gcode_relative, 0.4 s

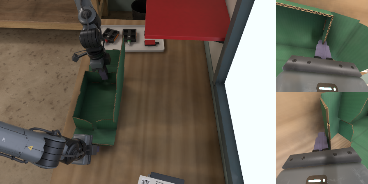R 334 -268 34, 20 50 -84, -8 87 49, 0. L 290 72 50, 18 1 -98, -10 100 0, 2. Base. Camera 568 -713 937, -11 63 -77, 99 17 0

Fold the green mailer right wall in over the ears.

T1 G91 G1 X-2.7 Y27.5 Z-2.1 A-0.4 B0.4 C0.4 S0.0
T2 G91 G1 X0.0 Y0.0 Z0.0 A0.0 B0.0 C0.0 S0.0
